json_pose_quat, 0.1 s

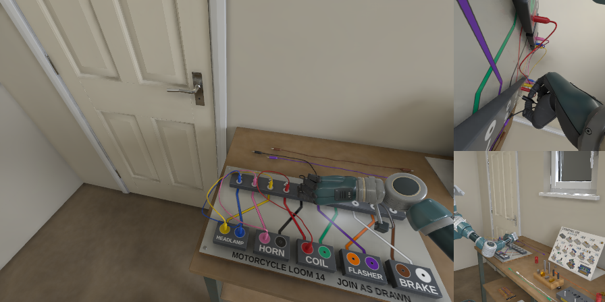R 529 -115 915, 65 59 -48, -65 76 6, 0, tips 18 36 106, 19 55 108, 6 45 62, -10 43 56, -22 42 51. Base. Camera 133 16 1390, 70 18 -69, 24 -97 0
{"arm": {"position": [0.529, -0.115, 0.915], "rotation": [0.470, -0.282, 0.812, 0.200], "gripper": 0.000, "thumb": [0.018, 0.036, 0.106], "index": [0.019, 0.055, 0.108], "middle": [0.006, 0.045, 0.062], "ring": [-0.010, 0.043, 0.056], "little": [-0.022, 0.042, 0.051]}, "base": [0.000, 0.000, 0.000]}

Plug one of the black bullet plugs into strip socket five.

{"arm": {"position": [0.529, -0.115, 0.911], "rotation": [0.470, -0.282, 0.812, 0.199], "thumb": [0.019, 0.041, 0.104], "index": [0.020, 0.049, 0.105], "middle": [0.006, 0.044, 0.063], "ring": [-0.011, 0.044, 0.055], "little": [-0.022, 0.041, 0.051]}}
